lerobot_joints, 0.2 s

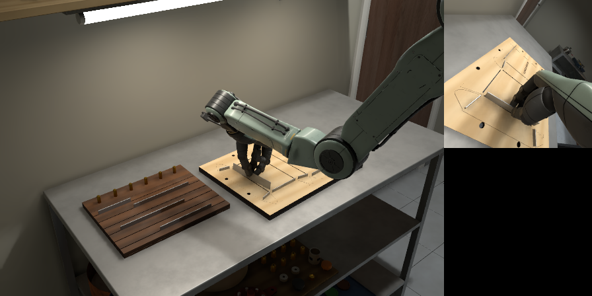R joints -17 24 75 -33 -110 95, 596 47 51, -10 6 -99, 2 -100 -7, 0, tips 19 46 148, 30 62 150, 8 64 150, -13 51 68. Torso joints 737. Camera -299 771 798, 71 -49 -50, -57 -82 -1
{"j1.pos": -16.7, "j2.pos": 23.5, "j3.pos": 75.3, "j4.pos": -32.7, "j5.pos": -110.4, "j6.pos": 95.1, "grip.pos": 0, "thumb_x.pos": 19.1, "thumb_y.pos": 46.1, "thumb_z.pos": 148.3, "index_x.pos": 30.4, "index_y.pos": 61.9, "index_z.pos": 150.1, "middle_x.pos": 8.0, "middle_y.pos": 63.7, "middle_z.pos": 150.0, "ring_x.pos": -13.5, "ring_y.pos": 51.4, "ring_z.pos": 67.5, "t1.pos": 737.4}

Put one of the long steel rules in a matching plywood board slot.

{"j1.pos": -18.3, "j2.pos": 22.8, "j3.pos": 74.9, "j4.pos": -35.6, "j5.pos": -108.2, "j6.pos": 94.4, "grip.pos": 0, "thumb_x.pos": 20.6, "thumb_y.pos": 55.8, "thumb_z.pos": 145.4, "index_x.pos": 29.2, "index_y.pos": 56.8, "index_z.pos": 148.2, "middle_x.pos": 8.2, "middle_y.pos": 59.6, "middle_z.pos": 148.4, "ring_x.pos": -13.5, "ring_y.pos": 51.0, "ring_z.pos": 67.7, "t1.pos": 737.4}
